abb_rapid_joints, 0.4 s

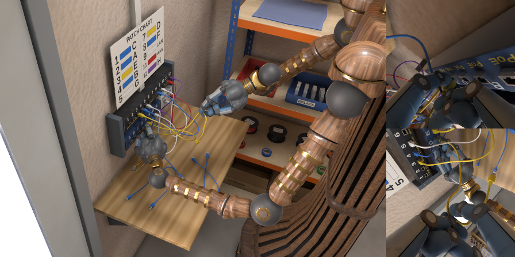R joints 8 39 -73 134 0 -102 -56, 543 192 400, 72 40 -56, -58 79 -18, 0, tips 0 21 149, 9 1 179, 0 -24 105, -11 1 179. L joints 65 32 -76 79 -56 47 -6, 797 188 212, 58 -82 0, 82 58 4, 0, tips 0 -21 148, 12 0 180, 0 24 104, -13 -2 181. Torso joints 483. Base. Camera 266 1226 1254, 22 -72 -66, -94 -34 5
T_ROB_R: MoveAbsJ [8.2,38.8,-72.6,133.8,-0.5,-101.9,-56.4], vmax, fine, tool0;
T_ROB_R: g_MoveTo 0.0;
T_ROB_R: Set_thumb [0.0,21.0,148.6];
T_ROB_R: Set_index [9.5,1.0,178.8];
T_ROB_R: Set_middle [0.1,-23.7,104.8];
T_ROB_R: Set_ring [-11.2,1.2,179.1];
T_ROB_L: MoveAbsJ [65.0,32.3,-76.4,78.6,-56.1,47.2,-6.0], vmax, fine, tool0;
T_ROB_L: g_MoveTo 0.0;
T_ROB_L: Set_thumb [0.0,-21.0,148.1];
T_ROB_L: Set_index [12.3,0.2,180.3];
T_ROB_L: Set_middle [0.0,24.5,104.4];
T_ROB_L: Set_ring [-13.3,-1.5,181.0];
Set_torso [483.0];
Set_base [0.0,0.0,0.0];

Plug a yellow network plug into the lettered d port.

T_ROB_R: Set_thumb [0.0,26.0,140.6];
T_ROB_R: Set_index [6.3,0.3,177.0];
T_ROB_R: Set_middle [0.1,-25.7,111.4];
T_ROB_R: Set_ring [-10.1,1.6,178.7];
T_ROB_L: MoveAbsJ [65.3,33.6,-77.6,79.2,-56.9,46.1,-2.6], vmax, fine, tool0;
T_ROB_L: Set_thumb [0.0,-26.0,143.4];
T_ROB_L: Set_index [6.2,-0.8,176.3];
T_ROB_L: Set_middle [0.0,25.3,110.6];
T_ROB_L: Set_ring [-6.4,2.5,176.0];
